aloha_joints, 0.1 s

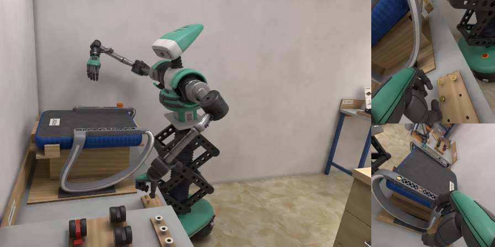R joints 90 73 -56 85 120 -99 -60, 470 -369 420, -1 0 -100, 16 99 0, 56, tips 15 12 124, 21 82 125, 4 82 125, -13 83 121, -28 84 110. L joints 70 93 -104 87 145 -53 -117, 311 469 51, 1 -2 -100, -25 97 -2, 13, tips 17 -27 106, 17 -67 108, 7 -43 74, -10 -40 66, -21 -39 60. Torso joints 203. Base. Camera 612 1533 739, -37 -88 -30, -93 35 10
[1.218, 1.626, -1.817, 1.524, 2.526, -0.926, -2.051, 0.14, 0.017, -0.027, 0.106, 0.017, -0.067, 0.108, 0.007, -0.043, 0.074, -0.010, -0.040, 0.066, -0.021, -0.039, 0.060, 1.574, 1.278, -0.969, 1.477, 2.090, -1.736, -1.055, 0.58, 0.015, 0.012, 0.124, 0.021, 0.082, 0.125, 0.004, 0.082, 0.125, -0.013, 0.083, 0.121, -0.028, 0.084, 0.110, 0.203, 0.000, 0.000, 0.000]

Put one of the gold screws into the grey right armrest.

[1.204, 1.604, -1.830, 1.502, 2.550, -0.912, -2.078, 0.14, 0.017, -0.027, 0.106, 0.018, -0.067, 0.108, 0.007, -0.043, 0.074, -0.010, -0.040, 0.066, -0.021, -0.039, 0.060, 1.574, 1.278, -0.969, 1.476, 2.089, -1.736, -1.055, 0.58, 0.015, 0.012, 0.124, 0.021, 0.082, 0.125, 0.004, 0.082, 0.125, -0.013, 0.083, 0.121, -0.028, 0.084, 0.110, 0.203, 0.000, 0.000, 0.000]
